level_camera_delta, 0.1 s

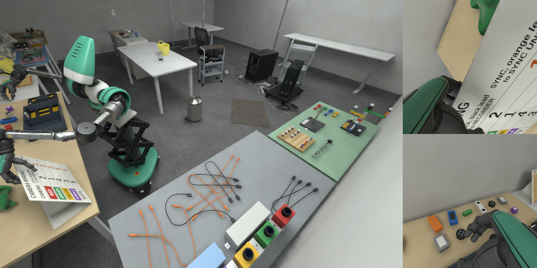R -1338 640 1045, -8 87 -49, -99 0 16, 36, tips 15 22 124, 24 73 125, 6 72 125, -10 40 66, -22 39 60. L -849 737 482, 62 78 -6, 61 -44 66, 46, tips 14 -16 125, 21 -78 125, 4 -77 125, -13 -77 122, -28 -80 109. Base. Camera 1748, 2 68 74, 100 -2 0

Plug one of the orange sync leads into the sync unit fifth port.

R500500500500500500501t500500500i500500500m501500500r500500500l500499499 L492471491499500499501t500500500i500500499m500501500r500500500l500500500 B500500500
